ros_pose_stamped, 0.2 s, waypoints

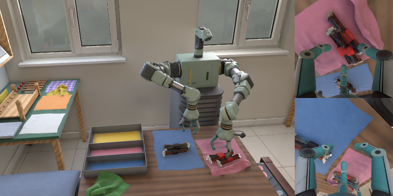R 427 -147 83, 0 0 -100, -4 100 0, 61, tips 0 -39 146, 34 19 146, -33 19 146. L 616 -12 62, 0 1 -100, 100 10 0, 76, tips 0 49 146, 39 -22 146, -38 -23 146. Base. Camera 1656 -543 973, -88 10 -47, 12 99 -2
right_pose: {position: {x: 0.4274, y: -0.1475, z: 0.0834}, orientation: {x: 0.018, y: -1.000, z: -0.001, w: 0.000}}
right_gripper: {position: 0.0612}
right_thumb: {thumb_x: 0.0000, thumb_y: -0.0389, thumb_z: 0.1464}
right_index: {index_x: 0.0335, index_y: 0.0192, index_z: 0.1463}
right_middle: {middle_x: -0.0332, middle_y: 0.0192, middle_z: 0.1462}
left_pose: {position: {x: 0.6162, y: -0.0125, z: 0.0622}, orientation: {x: -0.672, y: -0.740, z: -0.002, w: 0.002}}
left_gripper: {position: 0.0759}
left_thumb: {thumb_x: 0.0000, thumb_y: 0.0486, thumb_z: 0.1464}
left_index: {index_x: 0.0386, index_y: -0.0224, index_z: 0.1464}
left_middle: {middle_x: -0.0384, middle_y: -0.0226, middle_z: 0.1464}
base: {forward: 0.0000, left: 0.0000, turn_left: 0.000}

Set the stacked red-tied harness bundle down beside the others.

right_pose: {position: {x: 0.4278, y: -0.1478, z: 0.0837}, orientation: {x: 0.019, y: -1.000, z: -0.001, w: 0.000}}
right_gripper: {position: 0.0613}
right_thumb: {thumb_x: 0.0000, thumb_y: -0.0390, thumb_z: 0.1464}
right_index: {index_x: 0.0337, index_y: 0.0190, index_z: 0.1459}
right_middle: {middle_x: -0.0333, middle_y: 0.0192, middle_z: 0.1461}
left_pose: {position: {x: 0.6168, y: -0.0149, z: 0.0626}, orientation: {x: -0.664, y: -0.748, z: -0.002, w: 0.002}}
left_gripper: {position: 0.0678}
left_thumb: {thumb_x: 0.0000, thumb_y: 0.0448, thumb_z: 0.1463}
left_index: {index_x: 0.0362, index_y: -0.0210, index_z: 0.1464}
left_middle: {middle_x: -0.0361, middle_y: -0.0206, middle_z: 0.1464}
base: {forward: 0.0002, left: 0.0008, turn_left: 0.000}
